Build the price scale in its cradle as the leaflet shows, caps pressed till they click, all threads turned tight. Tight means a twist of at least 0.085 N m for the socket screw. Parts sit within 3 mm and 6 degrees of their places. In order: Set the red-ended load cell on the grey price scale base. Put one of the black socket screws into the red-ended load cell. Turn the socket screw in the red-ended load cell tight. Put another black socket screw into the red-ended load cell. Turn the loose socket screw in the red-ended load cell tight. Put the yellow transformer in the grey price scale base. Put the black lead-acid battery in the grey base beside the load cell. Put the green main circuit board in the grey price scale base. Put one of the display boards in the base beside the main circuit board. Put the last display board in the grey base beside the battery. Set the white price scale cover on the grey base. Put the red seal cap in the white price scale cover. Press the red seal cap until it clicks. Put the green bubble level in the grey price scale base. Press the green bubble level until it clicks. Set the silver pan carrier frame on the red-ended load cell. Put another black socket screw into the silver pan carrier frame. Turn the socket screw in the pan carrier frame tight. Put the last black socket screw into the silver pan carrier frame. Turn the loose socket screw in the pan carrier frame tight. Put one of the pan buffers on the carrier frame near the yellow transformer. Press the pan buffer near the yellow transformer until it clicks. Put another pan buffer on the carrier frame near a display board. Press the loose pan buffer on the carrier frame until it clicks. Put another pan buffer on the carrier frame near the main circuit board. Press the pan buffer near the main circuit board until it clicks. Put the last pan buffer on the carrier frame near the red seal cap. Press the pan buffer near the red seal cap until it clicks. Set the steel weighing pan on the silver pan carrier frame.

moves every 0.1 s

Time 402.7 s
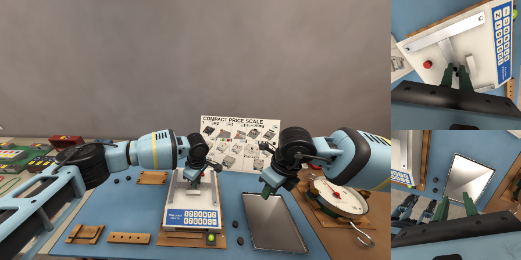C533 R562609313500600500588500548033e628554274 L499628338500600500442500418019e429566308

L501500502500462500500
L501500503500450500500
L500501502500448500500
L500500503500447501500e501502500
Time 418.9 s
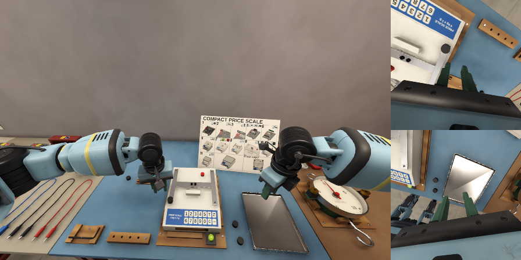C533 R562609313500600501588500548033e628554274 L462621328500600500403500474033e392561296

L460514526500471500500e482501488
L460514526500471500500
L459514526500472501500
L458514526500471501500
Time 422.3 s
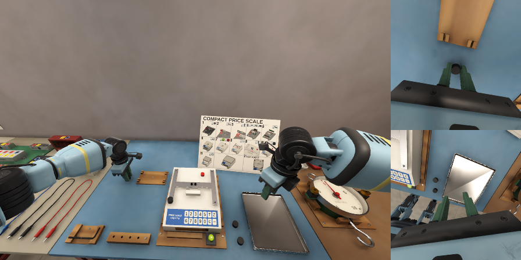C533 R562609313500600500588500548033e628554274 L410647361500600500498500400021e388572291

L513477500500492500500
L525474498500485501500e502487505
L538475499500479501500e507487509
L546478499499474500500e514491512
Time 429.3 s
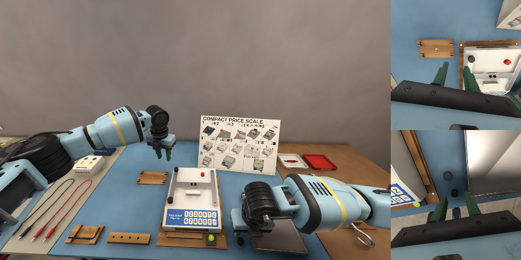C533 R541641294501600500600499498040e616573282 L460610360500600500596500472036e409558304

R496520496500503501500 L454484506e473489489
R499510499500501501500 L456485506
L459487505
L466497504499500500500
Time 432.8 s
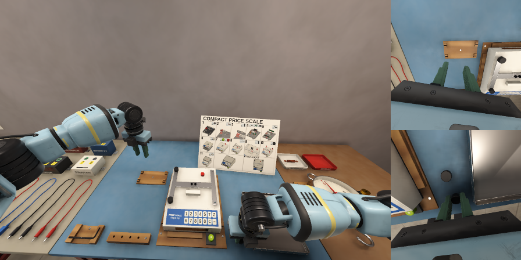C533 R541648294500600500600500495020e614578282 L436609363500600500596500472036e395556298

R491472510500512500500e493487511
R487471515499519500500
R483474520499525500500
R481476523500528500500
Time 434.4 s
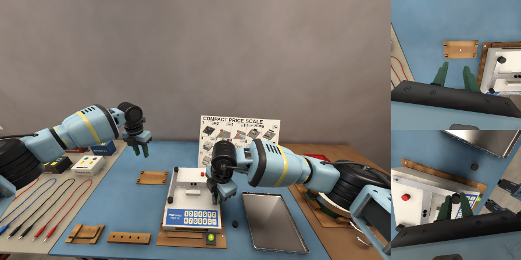C533 R521625319501600500547500412020e594571297 L436609363500600500596500472036e395556298

hold
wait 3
R497504499
R495508498
R495510498
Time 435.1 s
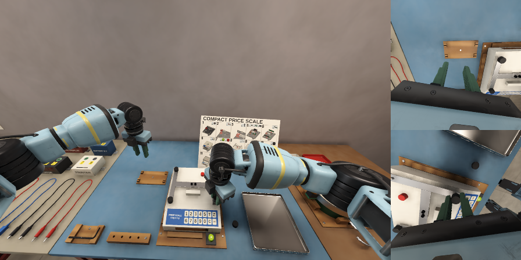C533 R520627318501600500547499412020e593572297 L436609363500600500596500472036e395556298

R498509499
R500509500
R500508500
R500505500
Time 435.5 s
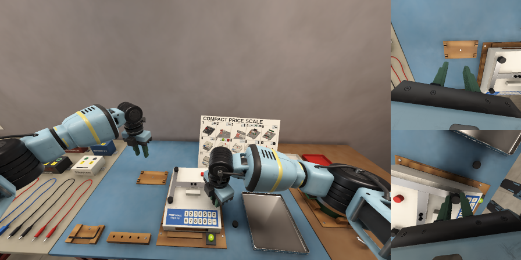C533 R519630318501600500547500412020e592574297 L436609363500600500596500472036e395556298

hold
hold
R500503500500500500510
hold
hold
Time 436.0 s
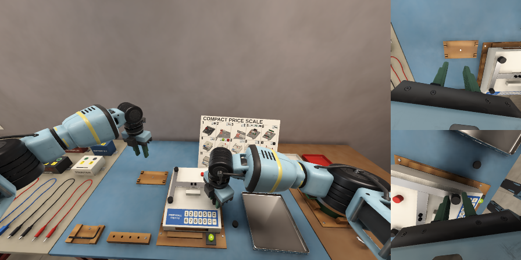C533 R519631318501600500547500412030e592575297 L436609363500600500596500472036e395557298

hold
R500497500
R500493500
R500490500
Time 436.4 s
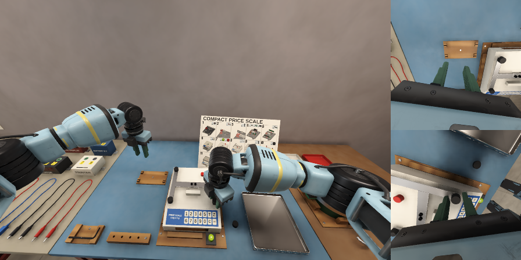C533 R519629318501600500547500412030e592574297 L436609363500600500596500472036e395556298

R500489500
R500491500
hold
hold
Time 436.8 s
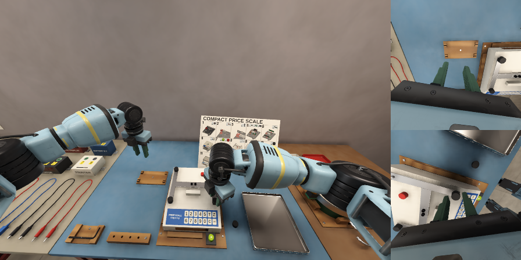C533 R519626318501600500547500412030e592572298 L436609363500600500596500472036e395556298

R500500500500500500470
hold
hold
hold
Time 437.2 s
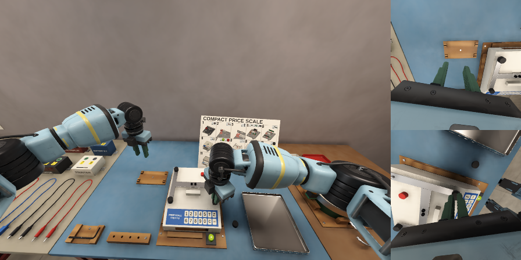C533 R519626318501600500547500412001e592572298 L436609363500600500596500472036e395556298

hold
hold
R500501500
R500504500
R500507500
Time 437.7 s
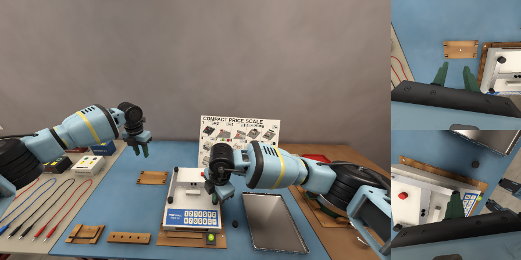C533 R519626318501600500547500412000e592573298 L436609363500600500596500472036e395556298

R500508500
R500511500
R500514500499500500500 L500501501
R500517500
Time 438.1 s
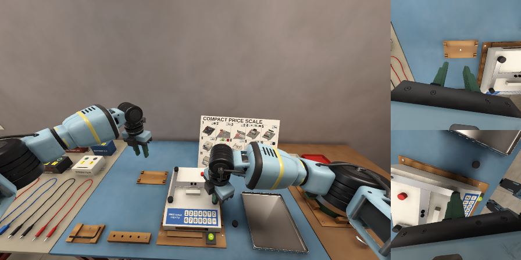C533 R519627319500600500547500412000e592573298 L436609363500600500596500472036e395557299

R500517500
hold
hold
hold
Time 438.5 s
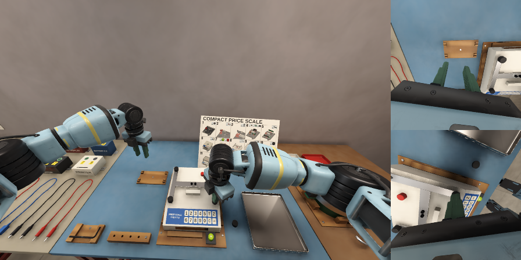C533 R519627319500600500547500412000e592573298 L436609363500600500596500472036e395557299

hold
R500512500
R500508500
R500504500
R500499500
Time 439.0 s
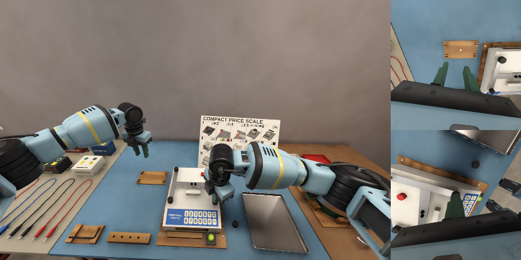C533 R519627318501600500547499412000e592573298 L436609363500600500596500472036e395557298

R501492500
R503486498
R511486494
R520492489500500500540
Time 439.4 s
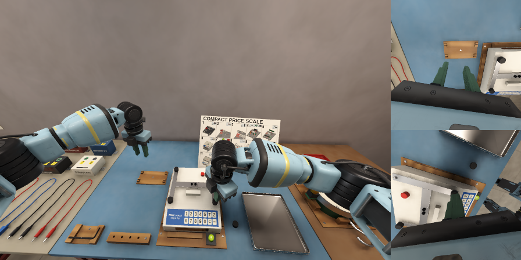C533 R522622317501600500547500412000e595571297 L436608363500600500596500472036e395556298

R531503484
R538514480
R535523481
R527529486
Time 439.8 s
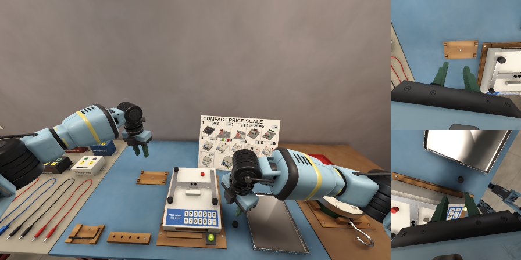C533 R535627309500600500547500412040e609572289 L436609363500600500596500472036e395556298

R515537492
R505541497
R500534500500501500500
R500523500
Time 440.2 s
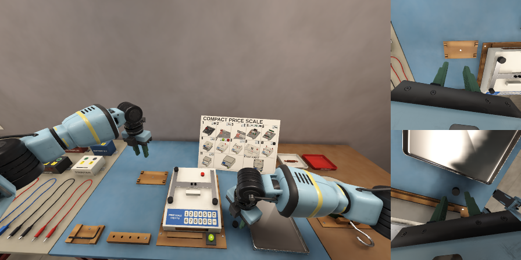C533 R539642307500600500547499412040e612579284 L436609363500600500596500472036e395556298

R500512500
hold
hold
hold
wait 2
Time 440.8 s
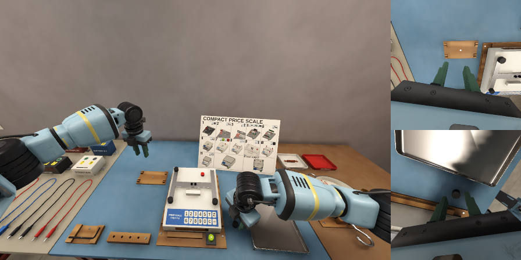C533 R540645307500600500547500412040e611581284 L436609363500600500596500472036e395556298

R500506500
R500512500
R500515499
R500514499
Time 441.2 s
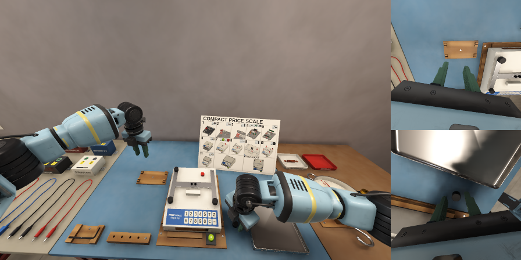C533 R539649307500600500547500412040e611582283 L436609363500600500596500472036e395556298

R500508499
R500503500
hold
R500500500500500500460
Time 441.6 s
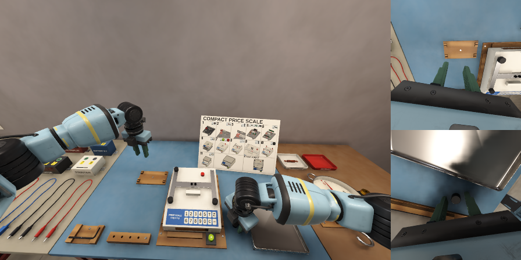C533 R539651307500600500547500412040e610583283 L436609363500600500596500472036e395556298

hold
hold
hold
hold
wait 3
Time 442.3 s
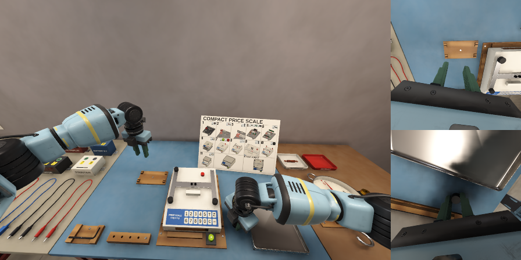C533 R539651307500600500547500412021e610583283 L436609363500600500596500472036e395556298

R500494500
R500485500e502490504
R500474501
R499467504
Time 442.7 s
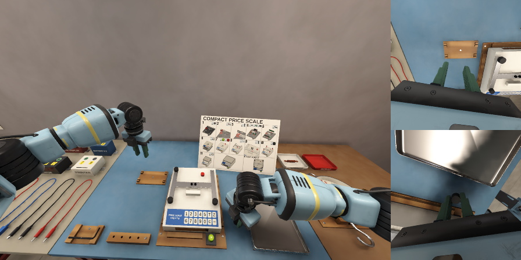C533 R539645307500600500547500412021e611580284 L436609363500600500596500472036e395556298

R495466514
R491471524
R487478534
R485482541
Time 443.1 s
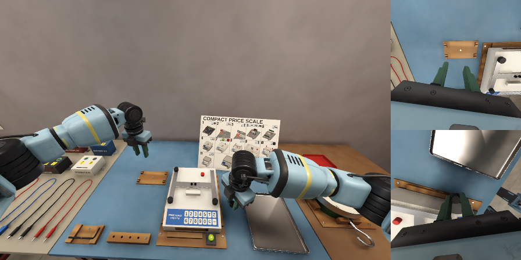C533 R535631319500600500547499412021e607574289 L436609363500600500596500472036e395556298

R484483544
R485483543
R484483544
R484483543
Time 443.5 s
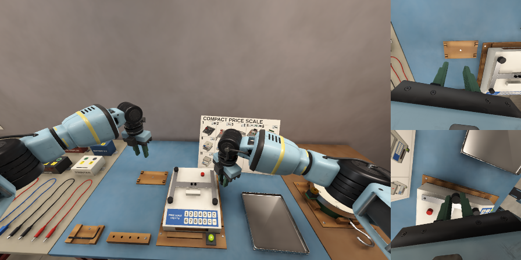C533 R528624338500600499547499412021e595569297 L436609363500600500596500472036e395556298

R485484542501499500500
R486486539
R489494532
R492504523
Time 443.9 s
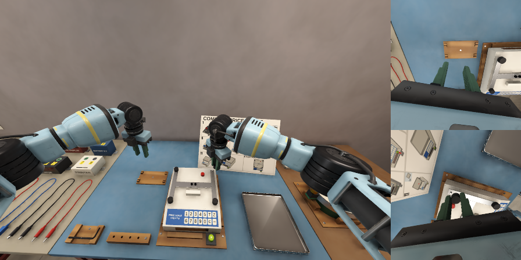C533 R523620354501600500547499412021e581565303 L436609363500600500596500472036e395556298

R496512513
R498514506
R499509502
R500503500
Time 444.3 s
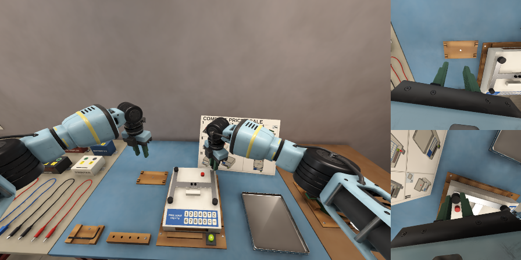C533 R522624356501600500547500412021e577567303 L436609363500600500596500472036e395556298

hold
hold
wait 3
R497504499
R495508498499501500500
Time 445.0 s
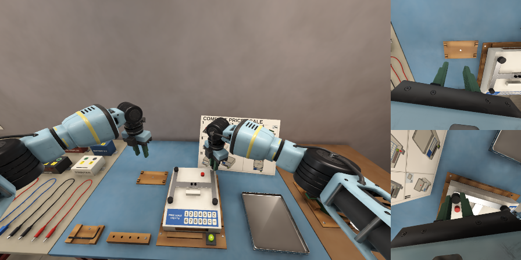C533 R522624356501600500547500412021e577567303 L436609363500600500596500472036e395556298

R496510498
R498510499
R499509500
R500508500
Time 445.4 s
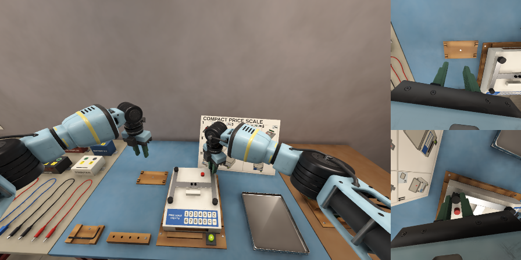C533 R521629355501600499547499412021e575569303 L436609363500600500596500472036e395556298

R500505500
hold
hold
hold
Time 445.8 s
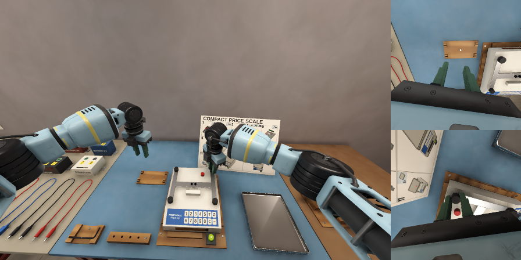C533 R521630356501600500547499412021e575569303 L436609363500600500596500472036e395556298

R500503500500500500510
R500503500500500500509
hold
hold
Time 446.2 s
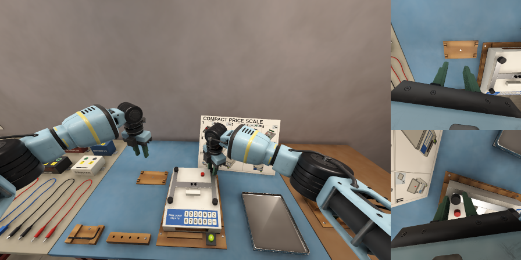C533 R521631355501600499547499412031e575570303 L436609363500600500596500472036e395556298

R500498500
R500495500
R500491500
R500489500
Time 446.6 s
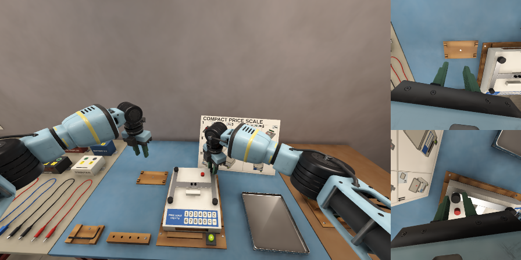C533 R521629355501600500547499412030e575569303 L436609363500600500596500472036e395556298

R500490500
R500494500
hold
hold
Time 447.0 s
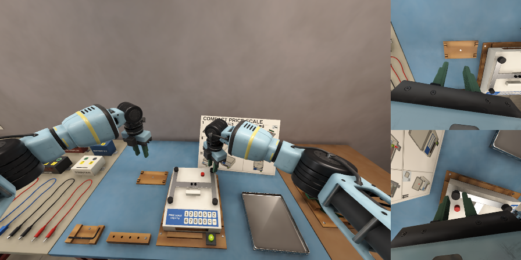C533 R520626355500600500547499412030e576567303 L436609363500600500596500472036e395556298

R500500500500500500470
hold
hold
hold
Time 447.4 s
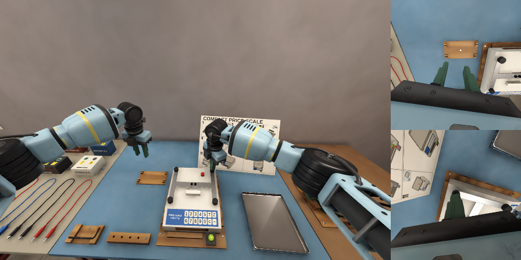C533 R520626355500600500547500412000e576567303 L436609363500600500596500472036e395556298

hold
hold
R500501500
R500504500
R500507500
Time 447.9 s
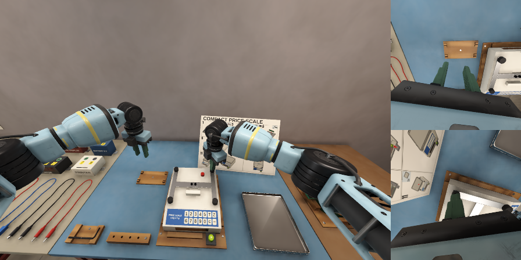C533 R521627355501600500547499412000e576568303 L436609363500600500596500472036e395556298

R500509500
R500510500
R500514500
R500516500
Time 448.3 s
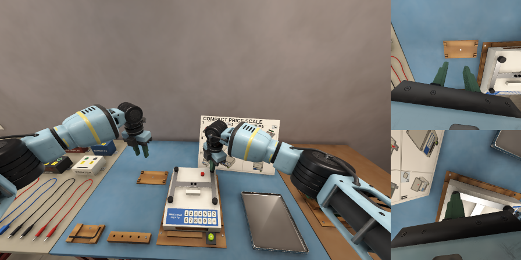C533 R520627356500600500547500411000e575568304 L436609363500600500596500472036e395557299

R500516500
hold
hold
hold
hold
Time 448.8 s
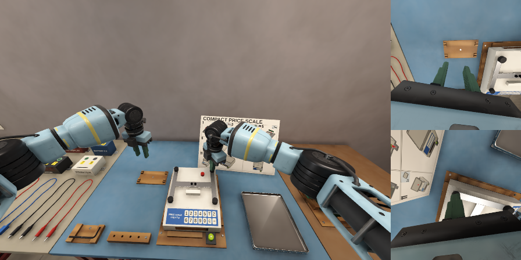C533 R520627356500600500547500412000e575568304 L436609363500600500596500472036e395557299

R500512500
R500508500
R500504500
R500499499
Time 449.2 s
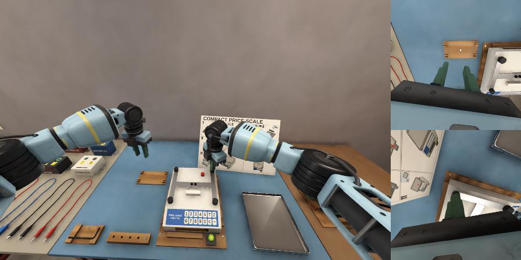C533 R521627355501600500547499412000e576568303 L436609363500600500596500472036e395557298

R501493499
R503486498500499500500
R510484494500496500500
R519489488500492500521
